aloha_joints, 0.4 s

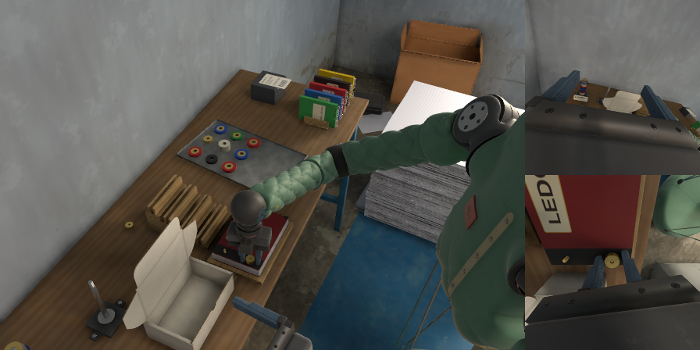R joints 36 34 -45 119 -127 114 158, 632 -141 62, 0 -1 -100, -99 15 0, 33. L joints 27 29 17 142 -122 78 13, 629 324 506, 88 -48 -7, -47 -88 12, 110. Torso joints 723. Base. Camera 543 626 1116, 5 -72 -69, -100 -6 -1
[0.464, 0.505, 0.294, 2.470, -2.136, 1.364, 0.226, 1.00, 0.624, 0.598, -0.788, 2.083, -2.214, 1.992, 2.750, 0.30, 0.723, 0.000, 0.000, 0.000]

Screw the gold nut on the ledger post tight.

[0.465, 0.505, 0.293, 2.469, -2.136, 1.363, 0.225, 1.00, 0.695, 0.649, -0.884, 2.082, -2.157, 1.923, 2.301, 0.30, 0.723, 0.000, 0.000, 0.000]
